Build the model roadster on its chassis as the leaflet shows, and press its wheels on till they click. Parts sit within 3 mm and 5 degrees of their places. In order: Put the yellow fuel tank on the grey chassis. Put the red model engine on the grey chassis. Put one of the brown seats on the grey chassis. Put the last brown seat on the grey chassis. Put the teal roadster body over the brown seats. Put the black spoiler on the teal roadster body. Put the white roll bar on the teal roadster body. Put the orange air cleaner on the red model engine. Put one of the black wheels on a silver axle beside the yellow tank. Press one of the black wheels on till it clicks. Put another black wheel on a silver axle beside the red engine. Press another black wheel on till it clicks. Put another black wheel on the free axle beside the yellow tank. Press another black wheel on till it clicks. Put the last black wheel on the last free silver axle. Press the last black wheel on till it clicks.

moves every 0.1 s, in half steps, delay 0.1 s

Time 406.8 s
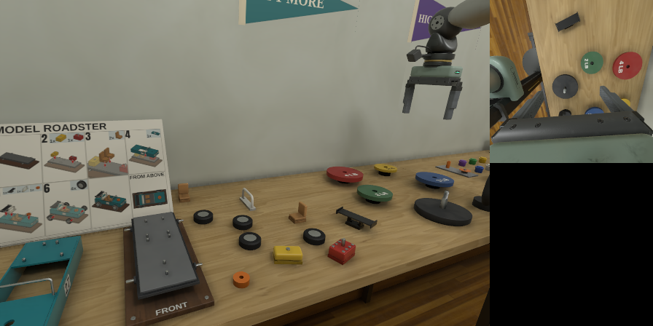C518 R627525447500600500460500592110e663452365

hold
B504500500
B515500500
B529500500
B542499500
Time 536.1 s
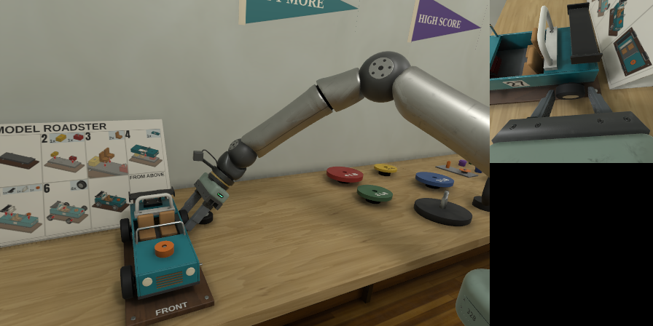C518 R463593410437573473461501592065e570500399

R530472513504500492500
R534474513506500485500
R524494509510500480500
R509518501511500477460
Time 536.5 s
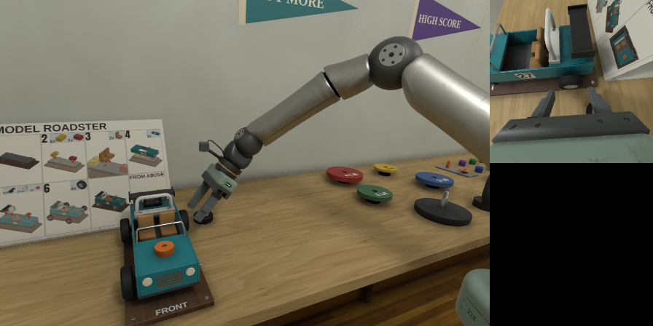C518 R469588412443578476461501592065e572494396

R495528498507500485460
R490522497502500495460
R495514498500500500474
hold
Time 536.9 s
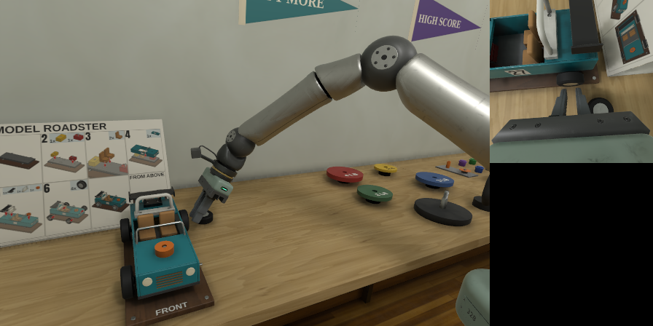C518 R469592412450584479461500592016e566494391

hold
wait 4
R496500499
R492500496
R490500495
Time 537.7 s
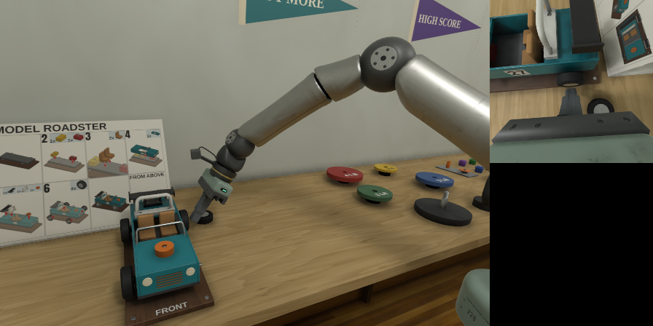C518 R468593412450584479461500592000e566495391

R490500497
R490500497
R490500495
R487500492500500500500
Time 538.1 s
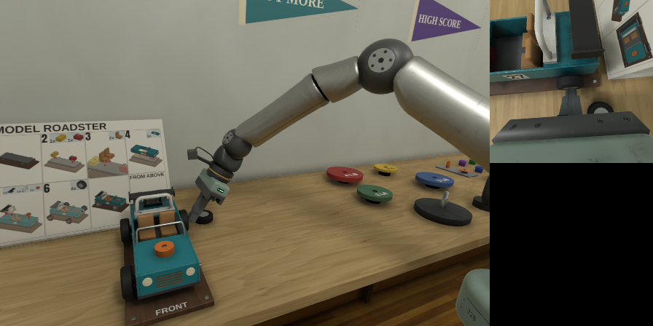C518 R467593411450584479461500592000e565496390

R482500489
R478500486
R475500483
R472498480
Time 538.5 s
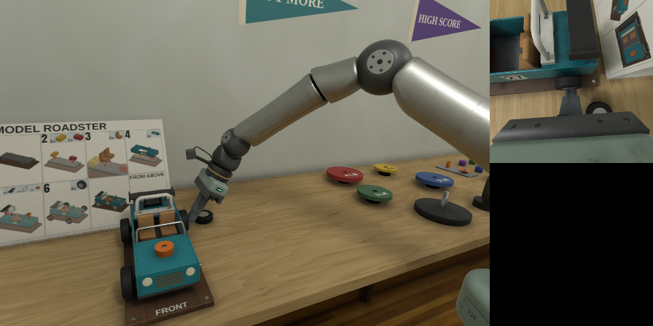C518 R466593412451585480462500592000e564496389

R469498479
R468500475
hold
hold
